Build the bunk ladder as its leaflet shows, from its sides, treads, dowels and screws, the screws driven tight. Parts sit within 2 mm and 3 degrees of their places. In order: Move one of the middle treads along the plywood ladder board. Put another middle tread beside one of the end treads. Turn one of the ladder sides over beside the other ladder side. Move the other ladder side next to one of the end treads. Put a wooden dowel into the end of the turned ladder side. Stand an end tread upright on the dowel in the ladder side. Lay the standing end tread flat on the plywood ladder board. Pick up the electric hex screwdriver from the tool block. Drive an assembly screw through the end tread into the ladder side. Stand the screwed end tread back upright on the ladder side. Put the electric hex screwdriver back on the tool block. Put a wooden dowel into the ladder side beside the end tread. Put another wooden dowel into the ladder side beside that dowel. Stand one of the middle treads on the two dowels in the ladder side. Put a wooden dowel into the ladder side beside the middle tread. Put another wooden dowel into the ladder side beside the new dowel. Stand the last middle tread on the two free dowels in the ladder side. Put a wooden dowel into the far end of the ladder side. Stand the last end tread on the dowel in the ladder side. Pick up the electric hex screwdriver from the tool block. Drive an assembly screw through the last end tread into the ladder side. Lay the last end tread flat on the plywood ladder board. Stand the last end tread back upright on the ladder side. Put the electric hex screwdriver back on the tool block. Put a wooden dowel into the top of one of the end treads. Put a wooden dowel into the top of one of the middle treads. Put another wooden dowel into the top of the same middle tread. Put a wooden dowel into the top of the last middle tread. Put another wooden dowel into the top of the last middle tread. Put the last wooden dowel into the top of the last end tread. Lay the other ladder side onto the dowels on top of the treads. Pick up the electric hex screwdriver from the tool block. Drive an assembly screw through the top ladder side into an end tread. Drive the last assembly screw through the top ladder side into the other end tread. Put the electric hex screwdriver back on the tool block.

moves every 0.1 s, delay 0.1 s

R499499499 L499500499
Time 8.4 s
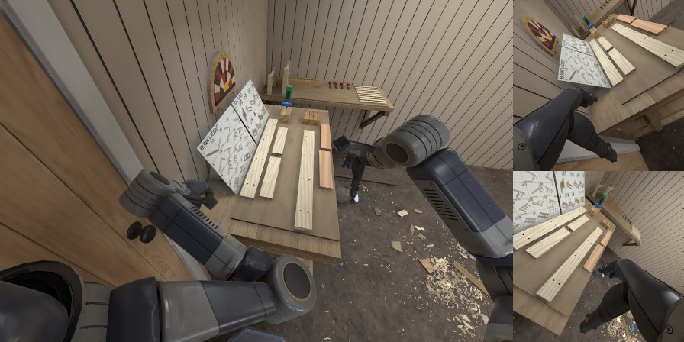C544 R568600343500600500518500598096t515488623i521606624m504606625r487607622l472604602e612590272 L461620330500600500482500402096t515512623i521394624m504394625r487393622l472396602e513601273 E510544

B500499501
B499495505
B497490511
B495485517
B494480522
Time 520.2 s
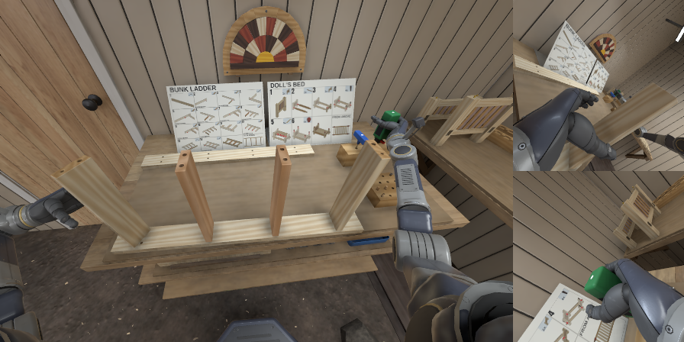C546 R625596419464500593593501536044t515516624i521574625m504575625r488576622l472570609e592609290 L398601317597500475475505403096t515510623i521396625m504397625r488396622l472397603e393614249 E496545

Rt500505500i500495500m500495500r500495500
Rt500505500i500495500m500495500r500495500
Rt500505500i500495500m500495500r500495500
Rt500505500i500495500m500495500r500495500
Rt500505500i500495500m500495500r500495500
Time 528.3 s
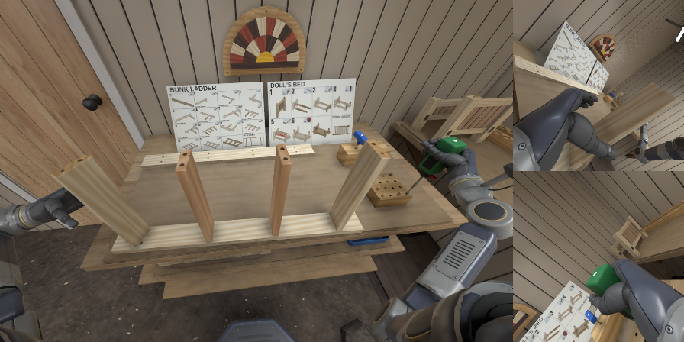C546 R627585360455501589589490545000t517534624i521548615m505538612r490544614l473558607e580633259 L398601318597500475475505403096t515510623i521396625m504397625r488396622l472397603e393614249 E496545

R501502499500500500500 L503499499t500493501i500507501m500505500r500504500l500504502
L506499498
L511499496500501500500m500505500r500504500
L514499495500502500500t500494501m500501500r500504500l500502501
L517499494500502500500t500486502i500506501m500504501
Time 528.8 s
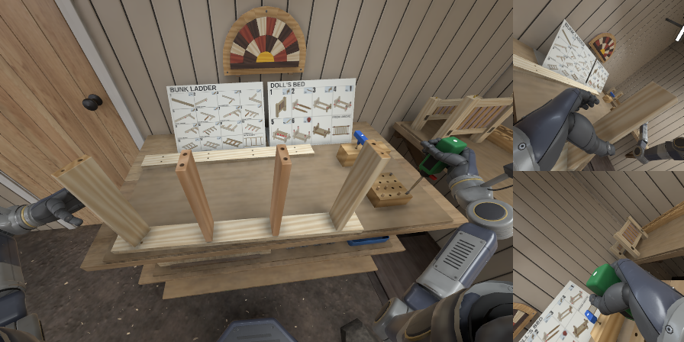C546 R627585360455501589589490545000t517534624i521548615m505538612r490544614l473558607e580633259 L401600317597500474474505404085t515503624i521403626m504402625r488401622l472401605e395616248 E496545

L517499494500502500500t500497500i500501500m500502500
L517499494t500504499i500499499m500501500
L517499495500501500500
L517499495500502500500
L517499494
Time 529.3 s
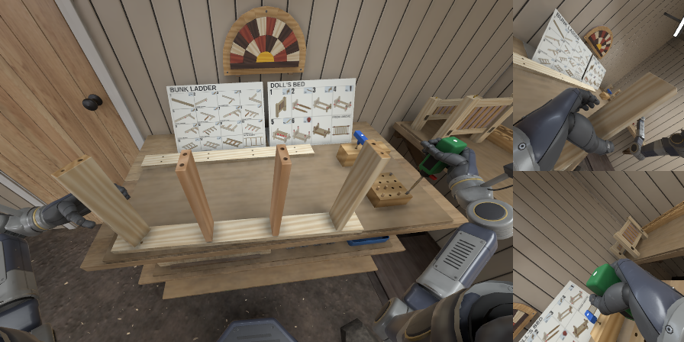C546 R627585360455501589589490545000t517534624i521548615m505538612r490544614l473558607e580633259 L410600314596499471471505404083t515501624i521404625m504404625r488403622l472402606e400621245 E496545

L517499494500502501500
L515499495
L511500496500501500500
L507499497
Le499499498
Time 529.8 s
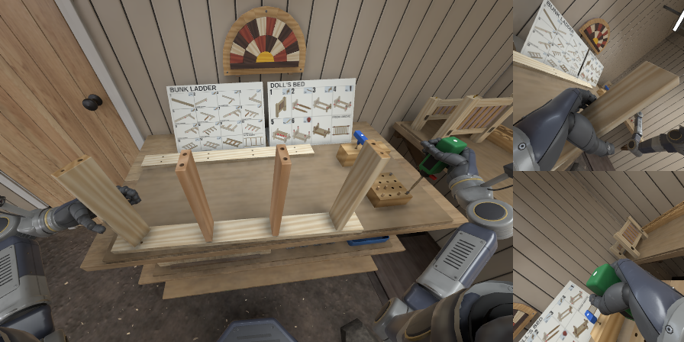C546 R627585360455501589589490545000t517534624i521548615m505538612r490544614l473558607e580633259 L417600312595500469469505405084t515502624i521403625m504404625r488403622l472402606e404625244 E496545

hold
hold
L501500499
hold
Lt500495500i500506500m500504500r500503500
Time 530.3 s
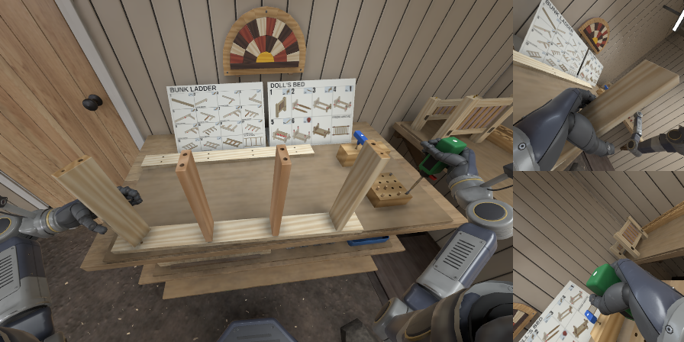C546 R627585360455501589589490545000t517534624i521548615m505538612r490544614l473558607e580633259 L418600312595500469469505405084t515502624i521403625m504404625r488403622l472402606e404625243 E496545

Lm500505500r500504500l500501501
Lt500495500i500506500m500505500r500504500
Lt500495500i500506500m500505500r500504500l501502501
Lt500495500i500506500m500505500r500504500l501505502
Lt500495500i500506500m500505500r500504500l500505502
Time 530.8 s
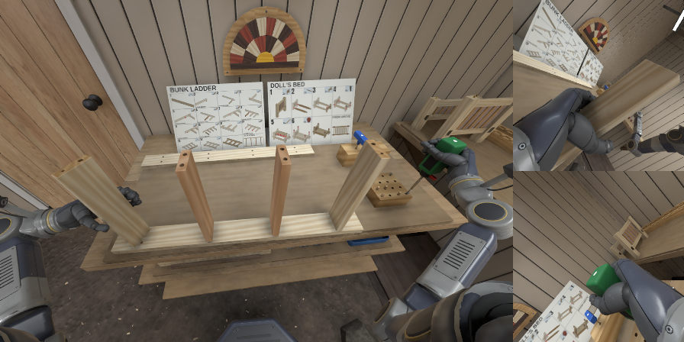C546 R627585360455501589589490545000t517534624i521548615m505538612r490544614l473558607e580633259 L418600312595500469469505405070t515496624i521412625m504410625r488408622l472405607e404625243 E496545

Lt500495500i500506500m500505500r500504500
Lt500496500i500506500m500505500r500504500l500504501
Lt500496500i500506500m500505500r500504500
Lt500496500i500505500m500505500r500505500l500499500
Lt500496500i500499500m500505500r500505500
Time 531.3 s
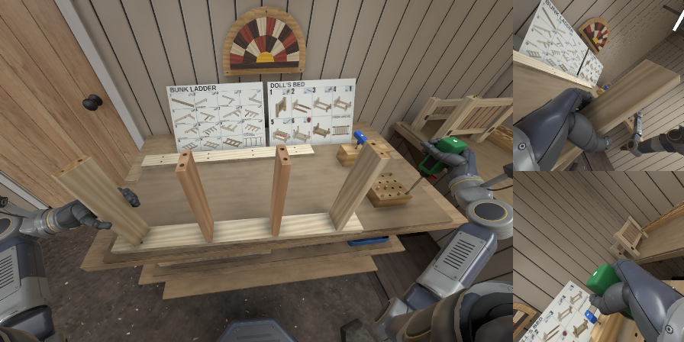C546 R627585360455501589589490545000t517534624i521548615m505538612r490544614l473558607e580633259 L418600312595500469469505405055t515489624i521420625m504418625r488414622l473411609e404625243 E496545

Lt500496500m500505500r500505500
Lt500496500m500505500r500505500
Lt500496500m500505500r500505500
Lt500496500m500505500r500505500
Lt500501500m500505500r500501500
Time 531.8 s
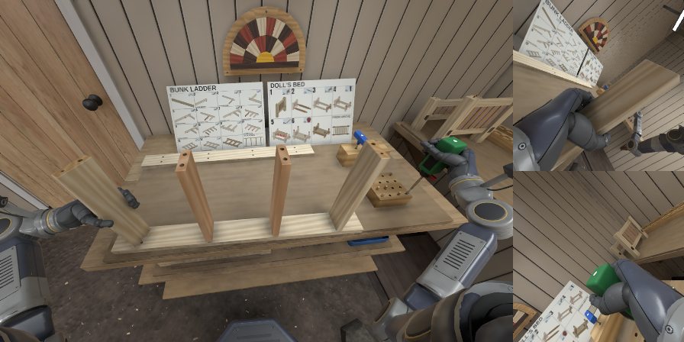C546 R627585360455501589589490545000t517534624i521548615m505538612r490544614l473558607e580633259 L418600312595500469469505405047t515484624i521418625m504425625r488422622l472409608e404625243 E496545

Lm500505500
Lt500499500m500500499r500501500l500502501
Lt502475495i500513499m500505498r500503499l500503501
Lt505453483i500525495m500511496r500507499l500504501
Lt507443470i500533491m500516494r500509498
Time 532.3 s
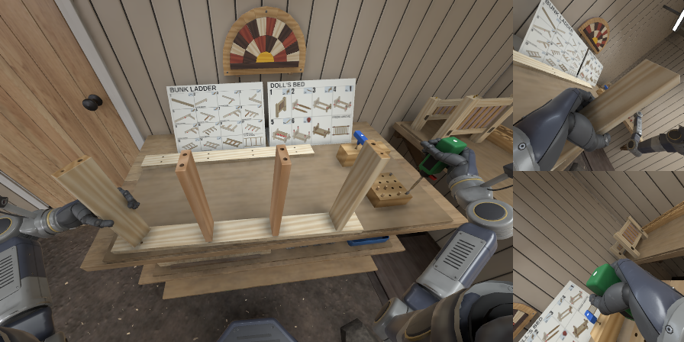C546 R627585360455501589589490545000t517534624i521548615m505538612r490544614l473558607e580633259 L418600312595500469469505405041t515481624i521421625m504429625r488423622l472410609e404625243 E496545

Lt506447472r500510498l500505501
Lt505450475m501515495r500510498l500506502
Lt504452477
Lt504451476
Li499529493m500514496
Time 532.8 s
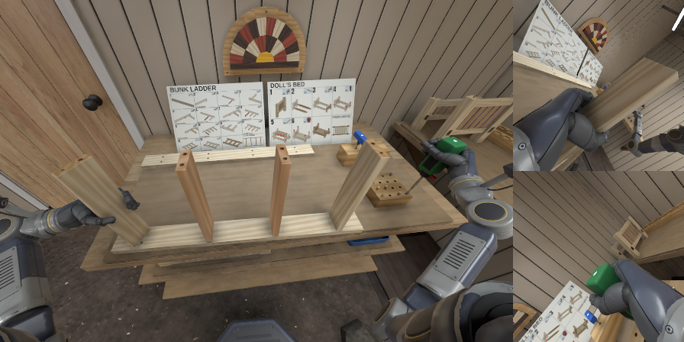C546 R627585360455501589589490545000t517534624i521548615m505538612r490544614l473558607e580633259 L418600312595500469469506405035t517477622i521424624m504431624r487425621l472410609e404625243 E496545

hold
hold
hold
hold
hold
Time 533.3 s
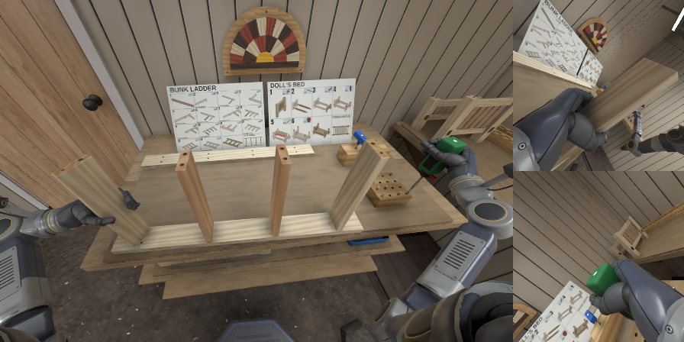C546 R627585360455501589589490545000t517534624i521548615m505538612r490544614l473558607e580633259 L418600312595500469469506405035t516477622i521423624m504431624r487425621l472410609e404625243 E496545

Ll501504501
hold
hold
hold
hold
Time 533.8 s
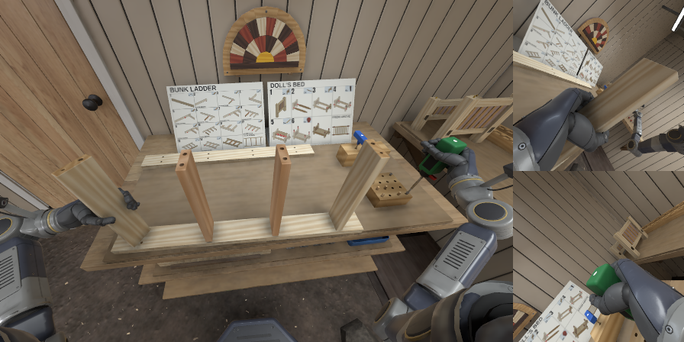C546 R627585360455501589589490545000t517534624i521548615m505538612r490544614l473558607e580633259 L418600312595500469469506405035t516477622i521423624m504431624r487425621l473409609e404625243 E496545

L500499500500499500500
L500499500500496500500t503451476r501510498
L501499499499492500500
L501499499499489500500
L501499499499488501500
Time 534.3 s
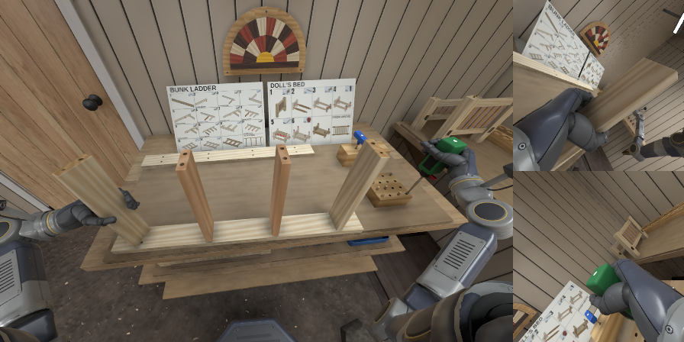C546 R627585360455501589589490545000t517534624i521548615m505538612r490544614l473558607e580633259 L418600312597500476476506403035t516477622i521424624m504431624r488425621l473409609e408627240 E496545

L502499499499487500500
L502499500500487500500
L502499500500487500500
L502499500499487500500
L502499500500487500500
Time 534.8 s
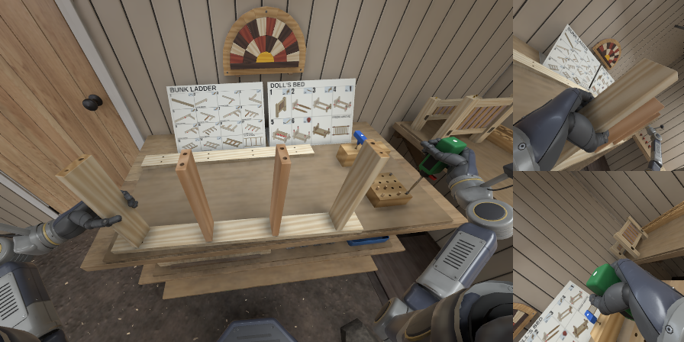C546 R627585360455501589589490545000t517534624i521548615m505538612r490544614l473558607e580633259 L420600313600500499499505400035t516477622i521424624m504431624r488425621l472410609e419633235 E496545

L502499500500488500500
L502499500500489500500
L501499500500491500500t502451477m501513496l501503501
L501499499500495500500
L500499499500498500500
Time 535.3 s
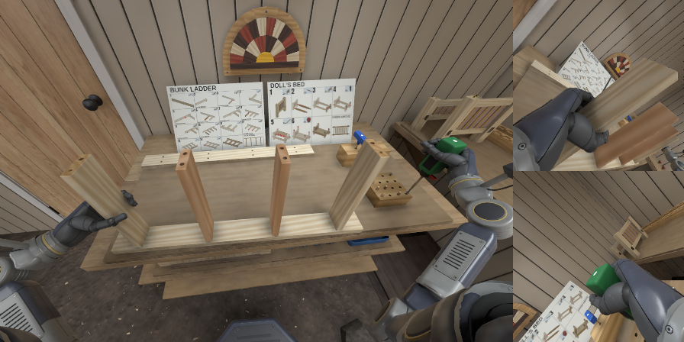C546 R627585360455501589589490545000t517534624i521548615m505538612r490544614l473558607e580633259 L420600314598500519519505402035t516477622i521424624m504431624r488425621l473409609e428637233 E496545

hold
hold
hold
hold
hold
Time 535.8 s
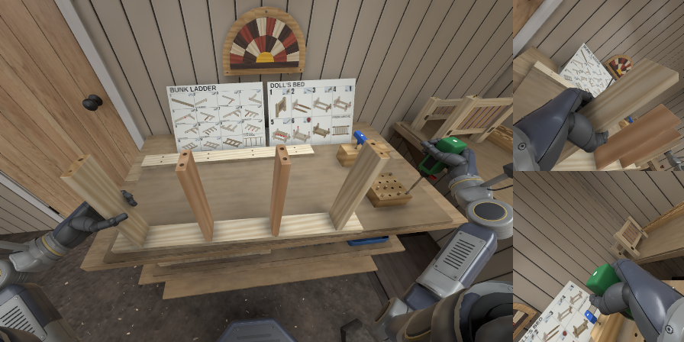C546 R627585360455501589589490545000t517534624i521548615m505538612r490544614l473558607e580633259 L420600314598500520520505402035t515477622i521424624m504431624r488425621l473409609e429637233 E496545

hold
hold
hold
hold
hold
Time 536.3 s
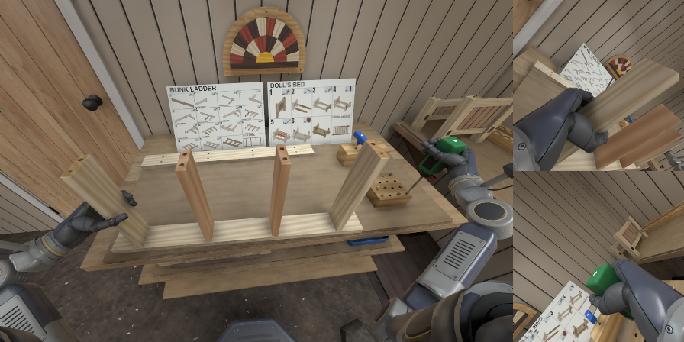C546 R627585360455501589589490545000t517534624i521548615m505538612r490544614l473558607e580633259 L420600314598500520520505402035t515477622i521424624m504431624r488425621l473409609e429637233 E496545

hold
hold
Lt503451478r501510498l500502501
hold
hold
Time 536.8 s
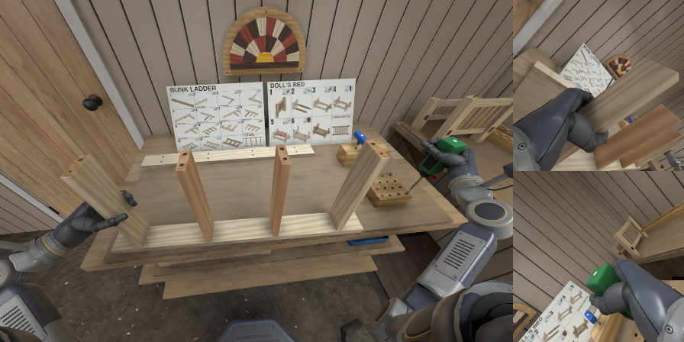C546 R627585360455501589589490545000t517534624i521548615m505538612r490544614l473558607e580633259 L420600314598500520520505402035t515477622i521424624m504431624r488425621l472409609e429637233 E496545

hold
hold
hold
hold
hold
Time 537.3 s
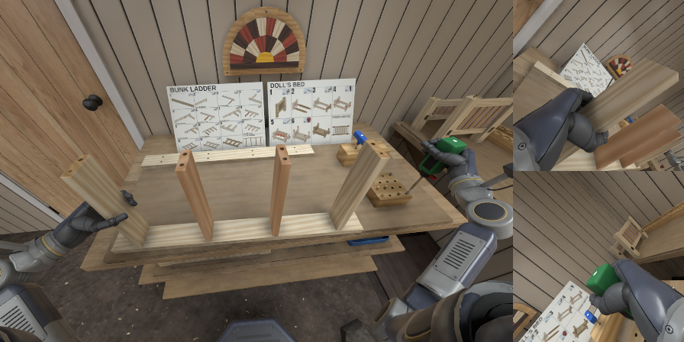C546 R627585360455501589589490545000t517534624i521548615m505538612r490544614l473558607e580633259 L420600314598500520520505402035t515477622i521424624m504431624r488425621l472409609e429637233 E496545

hold
hold
hold
hold
hold
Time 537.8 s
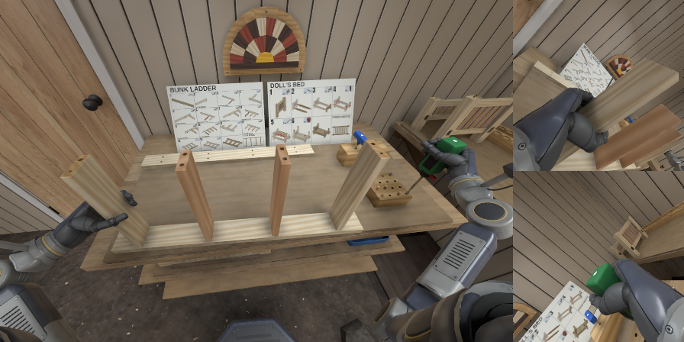C546 R627585360455501589589490545000t517534624i521548615m505538612r490544614l473558607e580633259 L420600314598500520520505402035t515477622i521424624m504431624r488425621l472409609e429637233 E496545

hold
hold
hold
hold
hold
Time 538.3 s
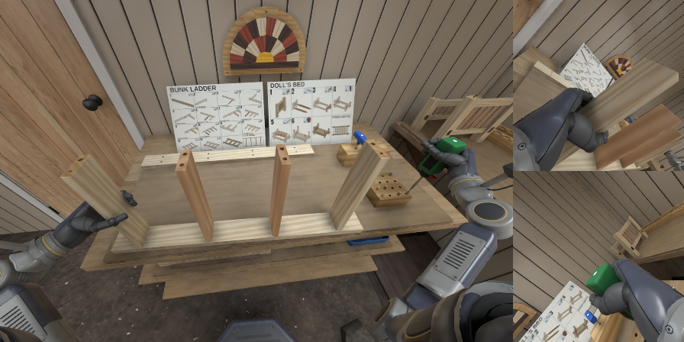C546 R627585360455501589589490545000t517534624i521548615m505538612r490544614l473558607e580633259 L420600314598500520520505402035t515477622i521424624m504431624r488425621l472409609e429637233 E496545

Ll501501500
hold
hold
hold
hold
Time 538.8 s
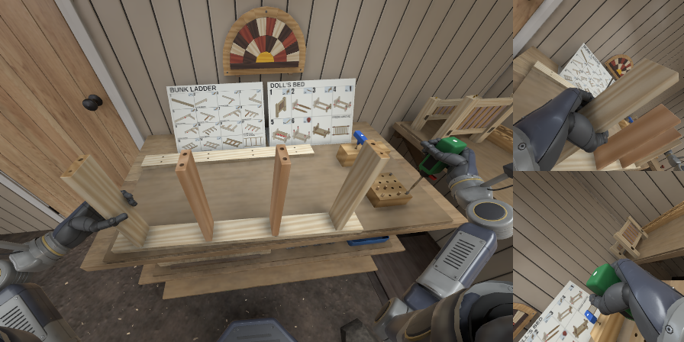C546 R627585360455501589589490545000t517534624i521548615m505538612r490544614l473558607e580633259 L420600314598500520520505402035t515477622i521424624m504431624r488425621l473408608e429637233 E496545

hold
hold
hold
hold
hold
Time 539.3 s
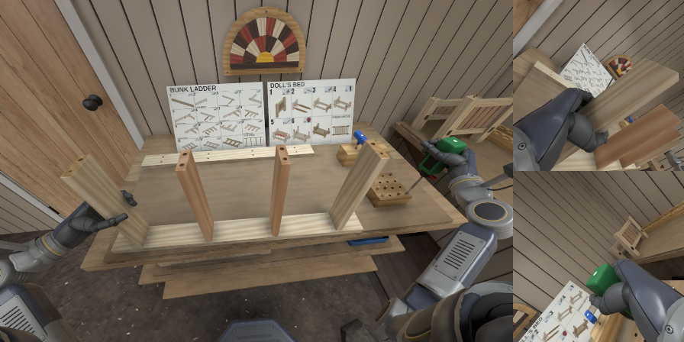C546 R627585360455501589589490545000t517534624i521548615m505538612r490544614l473558607e580633259 L420600314598500520520505402035t515477622i521424624m504431624r488425621l473408608e429637233 E496545

hold
hold
hold
hold
hold
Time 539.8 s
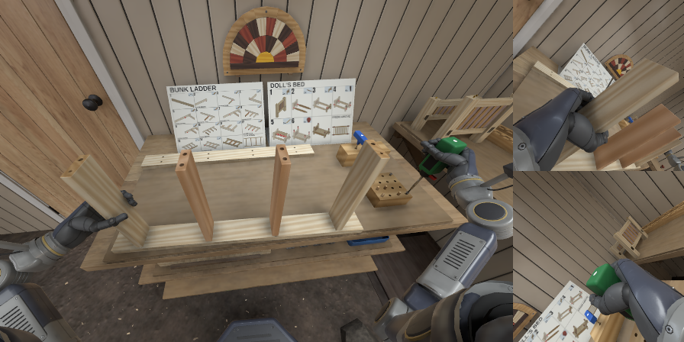C546 R627585360455501589589490545000t517534624i521548615m505538612r490544614l473558607e580633259 L420600314598500520520505402035t515477622i521424624m504431624r488425621l473408608e429637233 E496545

hold
hold
hold
hold
hold
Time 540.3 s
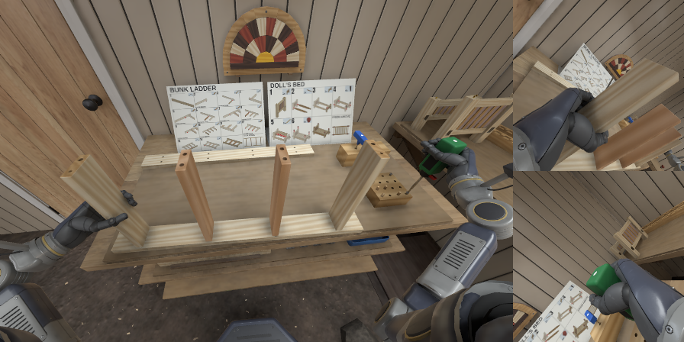C546 R627585360455501589589490545000t517534624i521548615m505538612r490544614l473558607e580633259 L420600314598500520520505402035t515477622i521424624m504431624r488425621l473408608e429637233 E496545

hold
hold
hold
Lt504452479l500501500
hold
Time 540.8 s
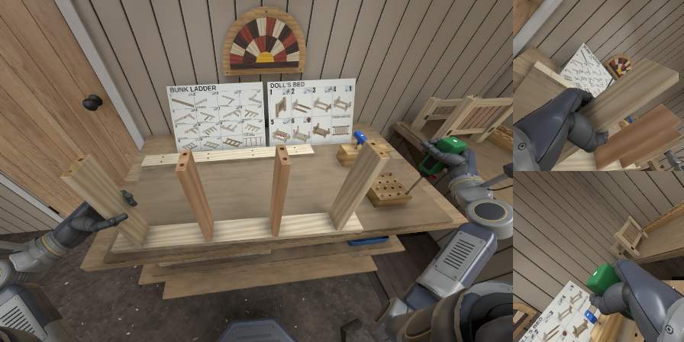C546 R627585360455501589589490545000t517534624i521548615m505538612r490544614l473558607e580633259 L420600314598500520520505402035t515477622i521424624m504431624r488425621l473408608e429637233 E496545

hold
hold
hold
hold
hold
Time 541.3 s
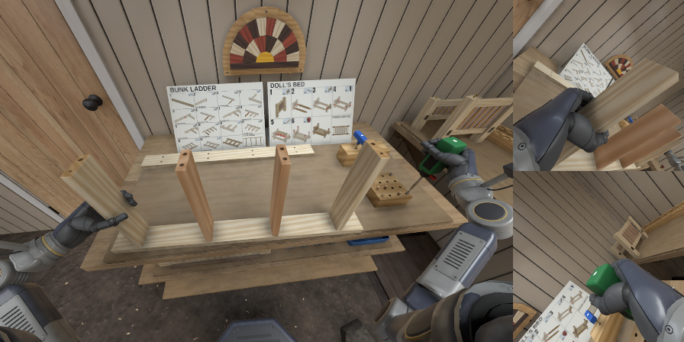C546 R627585360455501589589490545000t517534624i521548615m505538612r490544614l473558607e580633259 L420600314598500520520505402035t515477622i521424624m504431624r488425621l473408608e429637233 E496545

hold
hold
hold
hold
hold
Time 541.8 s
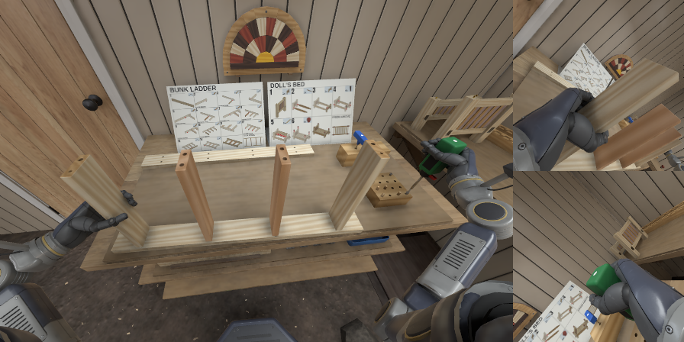C546 R627585360455501589589490545000t517534624i521548615m505538612r490544614l473558607e580633259 L420600314598500520520505402035t515477622i521424624m504431624r488425621l473408608e429637233 E496545

hold
hold
hold
hold
hold
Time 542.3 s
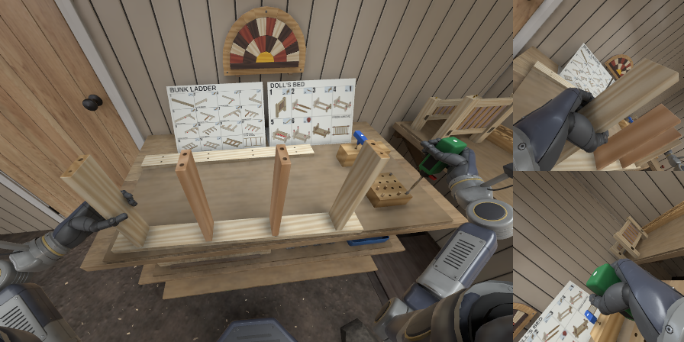C546 R627585360455501589589490545000t517534624i521548615m505538612r490544614l473558607e580633259 L420600314598500520520505402035t515477622i521424624m504431624r488425621l473408608e429637233 E496545

Lm501513497r501511497
hold
hold
hold
hold
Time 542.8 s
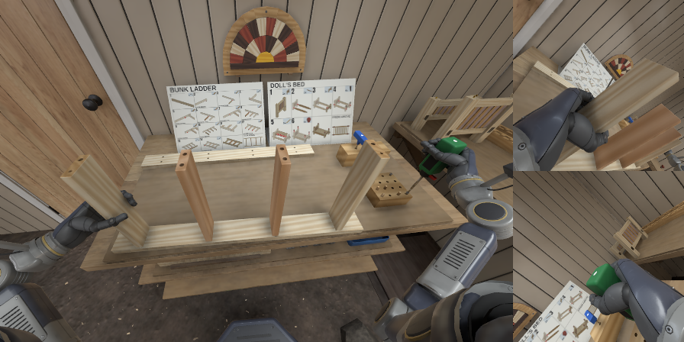C546 R627585360455501589589490545000t517534624i521548615m505538612r490544614l473558607e580633259 L420600314598500520520505402035t515477622i521424624m505430625r488426621l473408608e429637233 E496545

hold
hold
hold
hold
hold
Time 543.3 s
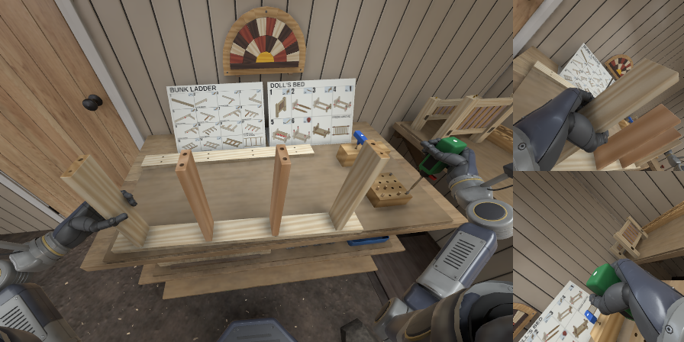C546 R627585360455501589589490545000t517534624i521548615m505538612r490544614l473558607e580633259 L420600314598500520520505402035t515477622i521424624m505430625r488426621l473408608e429637233 E496545

hold
hold
hold
hold
R500499499 L500499503498499500500
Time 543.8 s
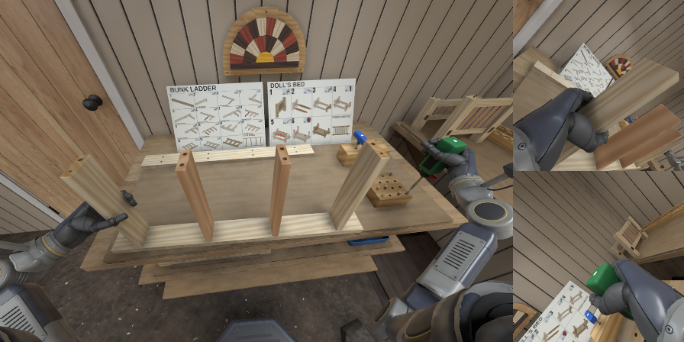C546 R627585360455501589589490545000t517534624i521548615m505538612r490544614l473558607e580633259 L420600314598500520520505402035t515477622i521424624m505430625r488426621l473408608e429637233 E496545

R500495499 L499498507495499500500
R500488499 L499497513491500500500e480494499
R500480499 L498497519487500499500
R499474498 L497498522484500499500
R500471498e516491506 L498499524484500499500
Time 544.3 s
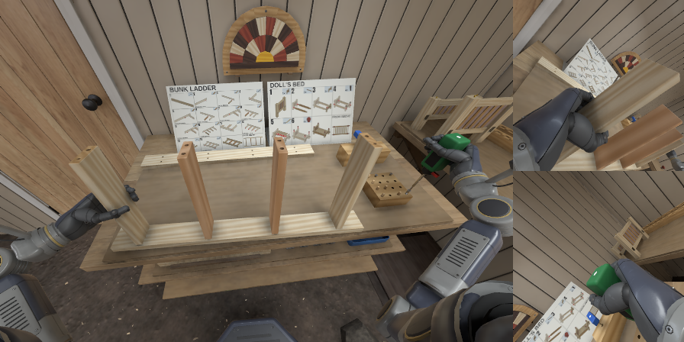C546 R627580360455501589589490545000t517534624i521548615m505538612r490544614l473558607e583631261 L420599321598502520520490402035t515477622i521424624m505430625r488425621l473408608e418633234 E496545

R500469499 L497500524483499498500
R499469499500500499500 L497502524483499498500
R494474499499499496500 L497504524483500499500
R489482499498499492500 L497505524483500499500
R482493501497498488500 L497507523483499499500
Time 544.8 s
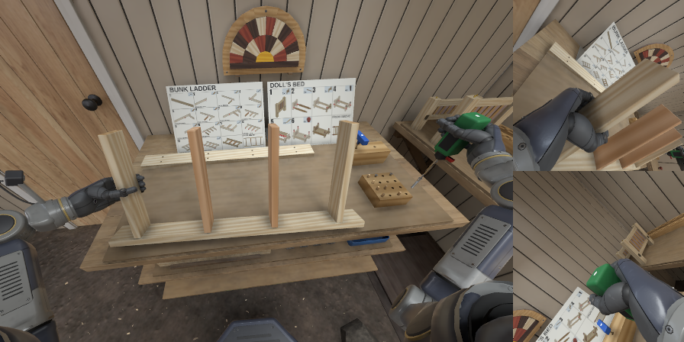C546 R626566360455503589588487545000t517534624i521548615m505538612r490544614l473558607e590626264 L418601335598505518519459411035t515477622i521424624m505430625r488425621l473408608e404625241 E496545

R476501502496497484500 L497508522484499499500t505452479m500514495r501510497l500501500
R474505502496497482500 L497509521484500499500
R474506502496497482500 L497510520483500499500e482479519
R473507500497497482500 L497511520483499499500e484479520
R472508499497497482500 L498512519484499499500e488480522
